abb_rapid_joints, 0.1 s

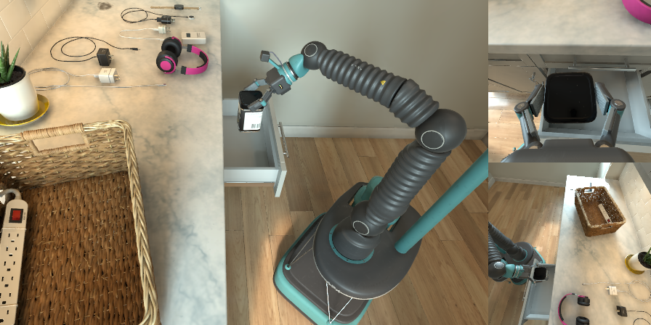R joints 93 -7 99 -136 -61 -65, 176 -488 906, 59 -49 -64, -65 -76 -1, 80. Torso joints 151. Camera 808 -12 1485, -54 -40 -74, -66 75 8
MoveAbsJ [93.0,-7.2,99.2,-135.7,-61.0,-64.9], vmax, fine, tool0;
g_MoveTo 80.5;
Set_torso [151.1];

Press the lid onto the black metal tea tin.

MoveAbsJ [93.1,-6.9,106.6,-133.6,-54.0,-69.1], vmax, fine, tool0;
g_MoveTo 71.0;
